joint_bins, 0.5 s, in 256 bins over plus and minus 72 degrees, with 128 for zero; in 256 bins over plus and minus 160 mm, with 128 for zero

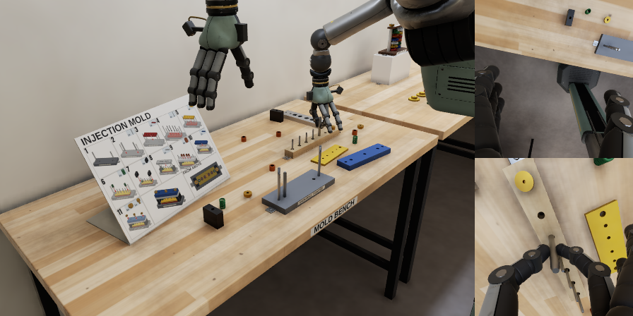R joints 90 38 -124 70 -60 15 -30, 581 -345 75, -7 4 -100, -91 42 8, 5, tips 0 -13 145, 23 89 139, 0 9 147, -23 88 139. L joints -15 136 22 120 -65 37 -126, 438 349 413, 0 0 -100, 0 -100 0, 126, tips 0 76 145, 23 -74 147, 0 -74 147, -23 -74 147. Torso joints 879. Base. Camera -82 949 655, 57 -69 -45, -78 -62 -4

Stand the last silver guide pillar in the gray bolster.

133 130 129 132 124 128 129 0 128 128 128 128 122 132 128 128 128 128 122 131 128 128 128 128 128 128 128 255 128 128 128 128 128 128 128 128 128 128 128 128 128 128 128 128
